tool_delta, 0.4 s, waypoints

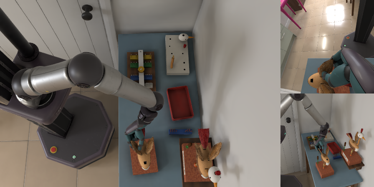R -14 1164 140, 21 62 -75, -91 41 9, 0, tips 16 38 123, 16 61 127, 6 45 63, -10 43 56, -22 41 51. Base. Camera 2178, 0 95 31, 100 0 0

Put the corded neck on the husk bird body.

R491507441508498494512t499491501i499505498m500498507r500498507l500498506 B500500500
